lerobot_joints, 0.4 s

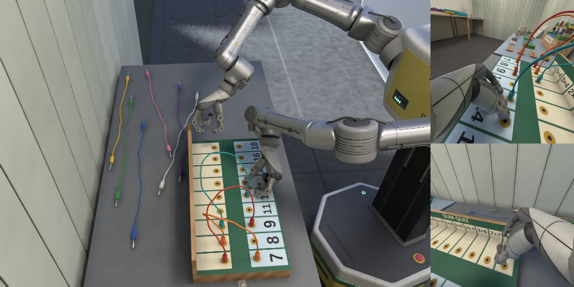R joints 94 70 -109 92 -115 19 -82, 726 -246 133, 21 54 -82, 95 -31 4, 11, tips 17 32 122, 18 71 124, 6 47 80, -11 43 71. L joints 91 6 -95 62 -120 107 12, 667 -21 57, 68 14 -72, 23 -97 3, 6, tips 17 -36 122, 19 -67 122, 7 -49 68, -11 -47 60. Torso joints 642. Base. Camera 1076 667 1056, -27 -65 -71, -93 38 0
{"right_j1.pos": 94.0, "right_j2.pos": 70.0, "right_j3.pos": -108.6, "right_j4.pos": 92.4, "right_j5.pos": -115.2, "right_j6.pos": 18.6, "right_j7.pos": -82.0, "right_grip.pos": 11, "right_thumb_x.pos": 16.6, "right_thumb_y.pos": 31.5, "right_thumb_z.pos": 122.0, "right_index_x.pos": 17.7, "right_index_y.pos": 70.8, "right_index_z.pos": 124.0, "right_middle_x.pos": 6.4, "right_middle_y.pos": 46.5, "right_middle_z.pos": 80.0, "right_ring_x.pos": -10.7, "right_ring_y.pos": 43.4, "right_ring_z.pos": 71.1, "left_j1.pos": 91.5, "left_j2.pos": 6.4, "left_j3.pos": -94.9, "left_j4.pos": 62.3, "left_j5.pos": -120.5, "left_j6.pos": 107.2, "left_j7.pos": 12.1, "left_grip.pos": 6, "left_thumb_x.pos": 17.3, "left_thumb_y.pos": -35.8, "left_thumb_z.pos": 121.6, "left_index_x.pos": 18.5, "left_index_y.pos": -67.4, "left_index_z.pos": 121.9, "left_middle_x.pos": 6.7, "left_middle_y.pos": -48.7, "left_middle_z.pos": 67.8, "left_ring_x.pos": -10.6, "left_ring_y.pos": -46.8, "left_ring_z.pos": 60.3, "t1.pos": 641.8, "forward.pos": 0.0, "left.pos": 0.0, "turn_left.pos": 0.0}

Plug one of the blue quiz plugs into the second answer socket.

{"right_j1.pos": 100.5, "right_j2.pos": 66.6, "right_j3.pos": -113.7, "right_j4.pos": 91.0, "right_j5.pos": -110.3, "right_j6.pos": 24.8, "right_j7.pos": -89.4, "right_grip.pos": 11, "right_thumb_x.pos": 16.3, "right_thumb_y.pos": 32.2, "right_thumb_z.pos": 122.0, "right_index_x.pos": 17.5, "right_index_y.pos": 70.2, "right_index_z.pos": 123.9, "right_middle_x.pos": 6.2, "right_middle_y.pos": 46.9, "right_middle_z.pos": 79.6, "right_ring_x.pos": -10.7, "right_ring_y.pos": 43.6, "right_ring_z.pos": 71.1, "left_j1.pos": 98.7, "left_j2.pos": 12.1, "left_j3.pos": -97.7, "left_j4.pos": 79.9, "left_j5.pos": -105.8, "left_j6.pos": 101.5, "left_j7.pos": 22.8, "left_grip.pos": 11, "left_thumb_x.pos": 16.8, "left_thumb_y.pos": -30.8, "left_thumb_z.pos": 122.5, "left_index_x.pos": 18.1, "left_index_y.pos": -69.9, "left_index_z.pos": 123.6, "left_middle_x.pos": 6.7, "left_middle_y.pos": -46.9, "left_middle_z.pos": 77.5, "left_ring_x.pos": -10.6, "left_ring_y.pos": -44.4, "left_ring_z.pos": 69.8, "t1.pos": 642.4, "forward.pos": 0.0, "left.pos": -0.1, "turn_left.pos": 0.0}
